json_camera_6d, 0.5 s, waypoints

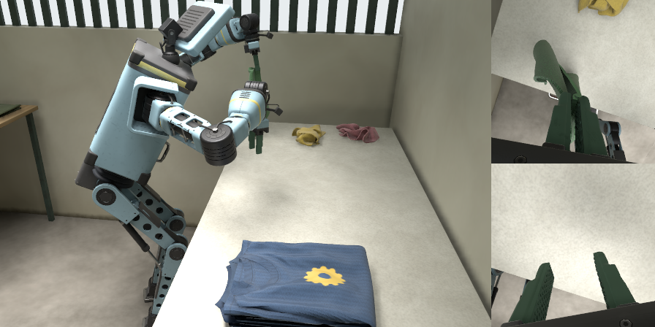R 35 -56 1524, 0 91 41, 44 37 -82, 44. L 55 -447 1973, 18 93 32, 2 32 -95, 7. Base. Camera 1540, 0 -91 -41
{"right": {"position": [0.035, -0.056, 1.524], "rotation": [0.897, -0.184, 0.402, 0.442, 0.370, -0.817], "gripper": 0.044}, "left": {"position": [0.055, -0.447, 1.973], "rotation": [0.984, -0.176, -0.041, 0.017, 0.319, -0.947], "gripper": 0.007}, "base": [0.000, 0.000, 0.000]}

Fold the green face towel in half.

{"right": {"position": [0.035, -0.056, 1.524], "rotation": [0.897, -0.184, 0.402, 0.443, 0.370, -0.817], "gripper": 0.044}, "left": {"position": [0.048, -0.495, 1.884], "rotation": [0.936, -0.352, 0.016, 0.099, 0.220, -0.970], "gripper": 0.006}, "base": [0.000, 0.000, 0.001]}
